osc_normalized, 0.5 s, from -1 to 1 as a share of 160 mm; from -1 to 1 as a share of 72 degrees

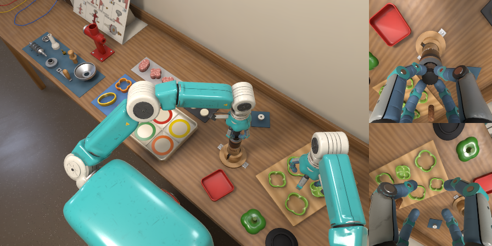R 452 -308 244, 0 0 -100, 0 100 0, 58, tips 0 -35 123, 36 0 123, 0 36 123, -36 0 123. L 473 -41 199, -1 0 -100, 12 99 0, 21, tips 0 16 123, 17 0 124, 0 -18 123, -17 0 123. Base. Camera -12 -283 1166, 36 37 -86, 64 -77 -6

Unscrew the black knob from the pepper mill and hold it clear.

[0.000, 0.000, 0.000, 0.000, 0.000, 0.000, 0.09, 0.000, 0.000, 0.000, 0.000, 0.000, 0.000, 0.000, 0.000, 0.000, 0.000, 0.000, 0.000, -0.004, -0.001, -0.001, -0.002, -0.001, 0.134, 0.46, 0.000, 0.050, 0.009, 0.063, 0.000, 0.009, 0.000, -0.055, 0.009, -0.062, 0.000, 0.009, 0.000, 0.000, 0.000]
